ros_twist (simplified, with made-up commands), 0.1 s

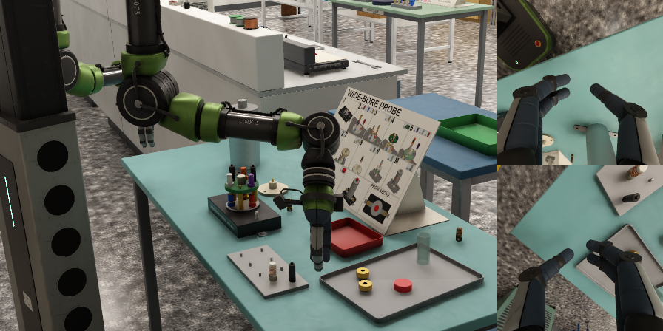R 227 -500 884, -1 0 -100, 74 67 -1, 18, tips 0 -18 145, 12 18 147, -12 17 146. L 373 393 885, 0 -1 -100, 64 77 0, 30, tips 0 24 145, 12 -23 146, -12 -22 146. Base. Camera -577 -1365 1511, 56 75 -34, 79 -61 -5

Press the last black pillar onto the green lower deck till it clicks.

right_twist: {linear: {x: 0.001, y: 0.003, z: 0.002}, angular: {x: 0.00, y: 0.00, z: 0.00}}
right_gripper: {position: 0.019}
right_thumb: {thumb_x: 0.000, thumb_y: 0.000, thumb_z: 0.000}
right_index: {index_x: 0.000, index_y: 0.000, index_z: 0.000}
right_middle: {middle_x: 0.000, middle_y: 0.000, middle_z: 0.000}
left_twist: {linear: {x: 0.001, y: 0.003, z: -0.002}, angular: {x: 0.00, y: 0.00, z: 0.00}}
left_gripper: {position: 0.030}
left_thumb: {thumb_x: 0.000, thumb_y: 0.000, thumb_z: 0.000}
left_index: {index_x: 0.000, index_y: 0.000, index_z: 0.000}
left_middle: {middle_x: 0.000, middle_y: 0.000, middle_z: 0.000}
cmd_vel: {linear: {x: 0.063, y: 0.254}, angular: {z: 0.01}}
